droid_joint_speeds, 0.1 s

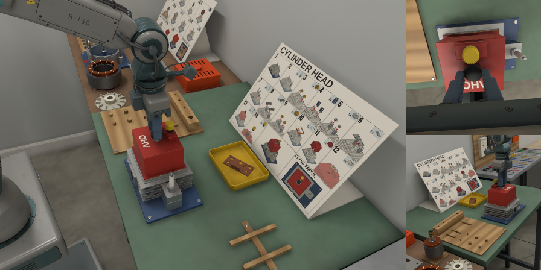R joints 8 4 -7 114 0 61 -4, 440 -98 974, 1 -1 -100, -19 -98 1, 28. Torso joints 401. Base. Camera 188 -606 1454, 46 59 -66, 81 -58 5

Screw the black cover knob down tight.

[0.00, 0.00, 0.00, 0.00, 0.00, 0.00, -0.08, 0.61, 0.000, 0.000, 0.000, 0.00]
